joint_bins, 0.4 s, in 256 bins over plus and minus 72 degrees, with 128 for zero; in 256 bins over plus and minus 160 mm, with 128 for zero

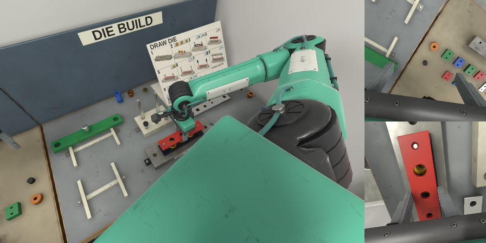R joints 48 75 -75 131 -116 77 -19, 378 -341 85, 0 0 -100, 97 -24 0, 44. L joints 79 34 -75 98 -98 100 -109, 600 140 253, 0 0 -100, -15 99 0, 110. Torso joints 752. Base. Head -47 53. Camera 107 -56 685, 41 -44 -80, -73 -69 0

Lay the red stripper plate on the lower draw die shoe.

127 127 127 127 126 127 128 78 128 128 128 128 128 128 128 255 128 128 128 128 128 128
